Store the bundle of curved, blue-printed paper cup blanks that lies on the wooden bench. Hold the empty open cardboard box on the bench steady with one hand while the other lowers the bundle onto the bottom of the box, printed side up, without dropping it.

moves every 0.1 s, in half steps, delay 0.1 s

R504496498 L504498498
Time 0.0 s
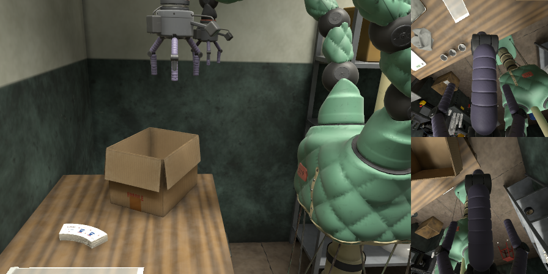C519 R502535586500600500493500600102e586458564 L482528440500600500493500600102e568462421

R504500498 L504502498
R504512498e494518501 L504512498e494520501
R504528498e494534501 L504528498e494536501
R502546497e493552500 L504548498e494554501
R501560498e493560500 L502562497e494560501
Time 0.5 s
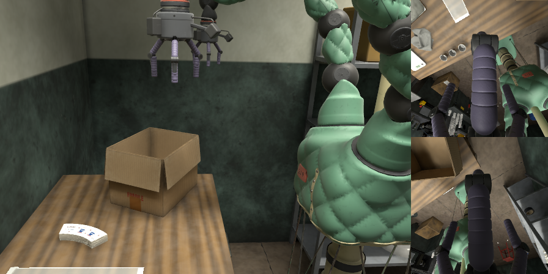C519 R502536586500600500493500600102e586460564 L482529440500600500493500600102e567464421

R501560498e493558500 L502560497e494558501
R504554498e494552501 L502554497e493554500
R504548498e494552501 L504548498e494554501
R504548498e494554501 L503550499e494556501
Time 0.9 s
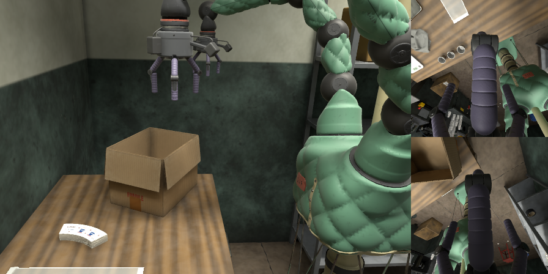C519 R502547586500600500493500600102e585469564 L482540440500600500493500600102e567472421

R501550498e496558500 L503550499e494558501
R502550497e496558500 L503552499e494558501
R502552497e496558500 L504554498e494560501
R504550498e496556500 L504552498e494558501
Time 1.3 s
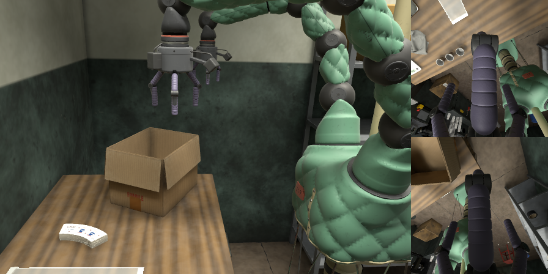C519 R502554586500600500493500600102e585477565 L482547440500600500493500600102e567481421

R504546498e494554501 L502548497e494556501
R503538499e497554501 L502538497e496554502
Re496542500 L502524497e497542501
hold
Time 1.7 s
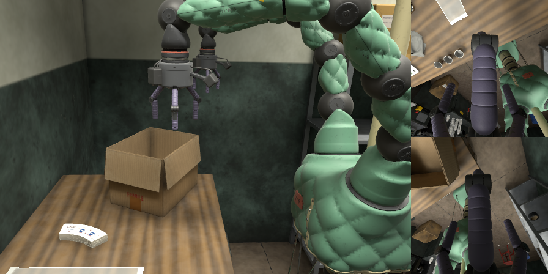C519 R502563586500600500493500600102e586486564 L482557440500600500493500600102e567489421

hold
R504498498
hold
hold
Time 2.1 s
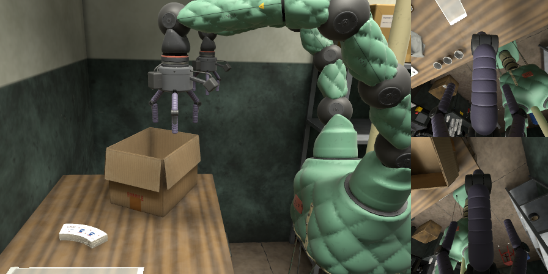C519 R502565586500600500493500600102e586489564 L482558440500600500493500600102e568492421

hold
R490500479501498503460
R476504459501498506460
R459510431502496508460
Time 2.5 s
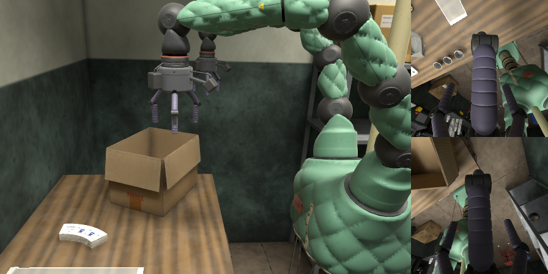C519 R502565586500600500493500600102e586489564 L482558440500600500493500600102e567492421

R447514412502494508500
R435518393501490513500
R427520383502490515460
R423520375503488518460
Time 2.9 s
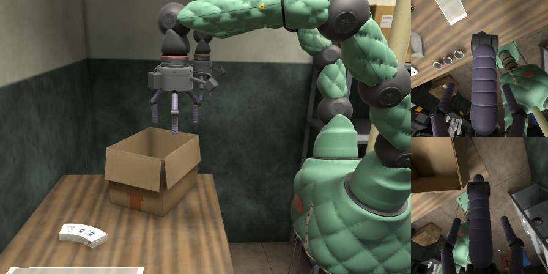C519 R494568574496600501490499599080e582489562 L482558440500600500493500600102e567492421

R421520374503488518463
R421522371503486521500
R421522371503486521500
R421522371503486521500
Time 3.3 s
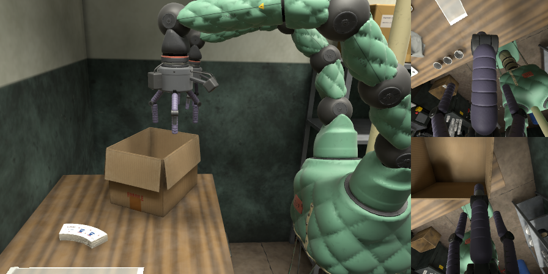C519 R481571555486599502484496599052e575491556 L482558440500600500493500600102e567492421

R421520371503486521500
R419520373502484523500
R419520373504484524500
R419522373504484524500
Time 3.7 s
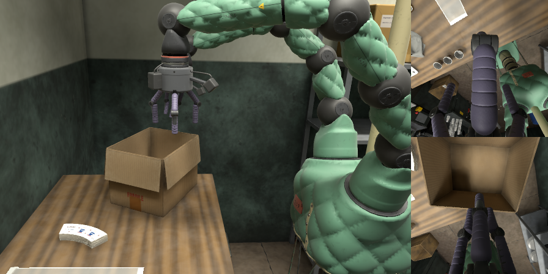C519 R468575535476597503477491597026e567494548 L482558440500600500493500600102e568492421

R419524373504484524500
R419526373504484524500
R418528375503484525500
R420534376503484525500
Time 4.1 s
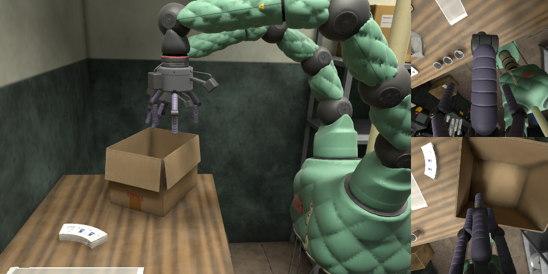C519 R454579515464593503470486594026e558499539 L482558439500600500493500600102e568492421

R421538379503484525500
R422544380502486523500
R421550381502486523500
R424558385502486523500
